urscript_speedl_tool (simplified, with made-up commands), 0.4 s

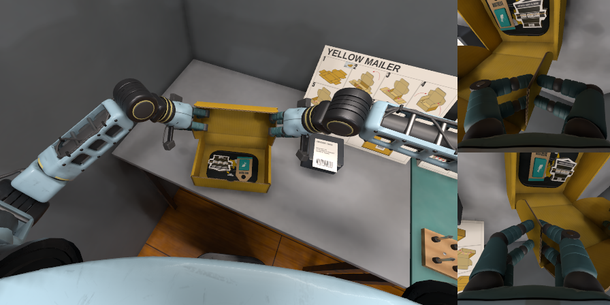R 134 464 359, -37 80 47, -93 -35 -12, 0, tips 19 -6 130, 19 8 131, -19 9 131, -19 -6 130. L -89 483 390, 45 81 38, -88 35 31, 0, tips 19 11 106, 19 -5 107, -19 -8 109, -19 8 108. Base. Head 6 59. Camera 1469, 0 86 51, 100 0 0

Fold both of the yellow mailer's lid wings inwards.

right: speedl(in_tool([0.100, -0.008, 0.011, -0.06, -0.75, -0.17]), a=5)
right: rq_move(255)
right: set_thumb([0.000, 0.000, 0.000])
right: set_index([0.000, 0.000, 0.000])
right: set_middle([0.000, 0.000, 0.000])
right: set_ring([0.000, 0.000, 0.000])
left: speedl(in_tool([0.083, 0.003, 0.007, 0.05, -0.75, 0.16]), a=5)
left: rq_move(255)
left: set_thumb([0.000, 0.000, 0.000])
left: set_index([0.000, 0.000, 0.000])
left: set_middle([0.000, 0.000, 0.000])
left: set_ring([0.000, 0.000, 0.000])
set_base([0.000, 0.000, 0.000])
set_head([0.00, 0.00])
